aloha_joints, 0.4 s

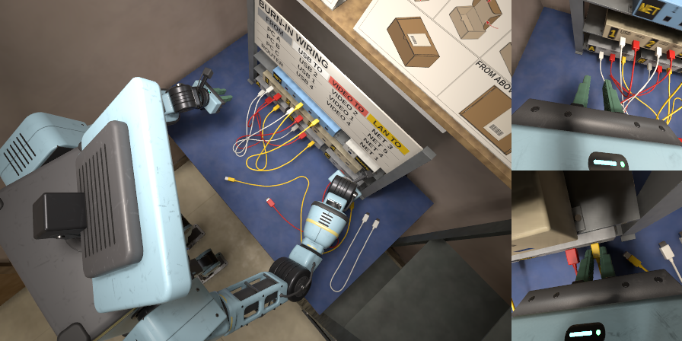R joints 59 20 -39 60 30 -67 22, 660 -265 53, 47 0 -88, -1 -100 0, 13. L joints 32 28 -22 122 14 -87 32, 512 243 186, 72 0 -70, -1 -100 -1, 24. Torso joints 501. Base. Camera 222 -250 1166, 19 21 -96, 76 -65 0
[0.563, 0.497, -0.389, 2.128, 0.242, -1.519, 0.558, 0.22, 1.024, 0.353, -0.674, 1.050, 0.522, -1.167, 0.387, 0.12, 0.501, 0.000, 0.000, 0.000]

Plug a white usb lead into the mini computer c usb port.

[0.563, 0.496, -0.390, 2.126, 0.241, -1.519, 0.558, 0.22, 1.008, 0.362, -0.668, 1.077, 0.520, -1.160, 0.395, 0.22, 0.501, 0.000, 0.000, 0.000]
